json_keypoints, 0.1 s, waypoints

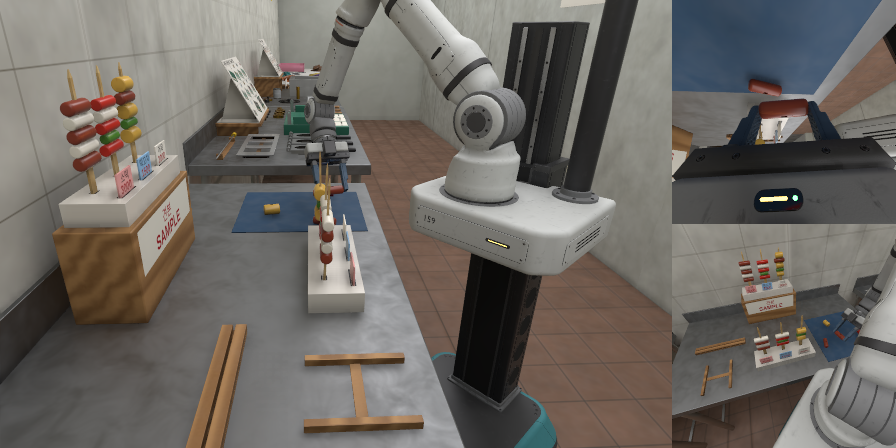R 163 -357 83, 29 56 -77, -89 46 0, 59. Base. Camera 908 454 451, -63 -67 -39, -73 68 1
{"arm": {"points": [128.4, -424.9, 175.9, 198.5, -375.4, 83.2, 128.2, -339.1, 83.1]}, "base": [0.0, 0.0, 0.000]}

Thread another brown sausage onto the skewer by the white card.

{"arm": {"points": [198.2, -414.4, 215.1, 247.3, -345.2, 122.8, 175.4, -332.5, 122.9]}, "base": [0.6, 0.0, -0.001]}
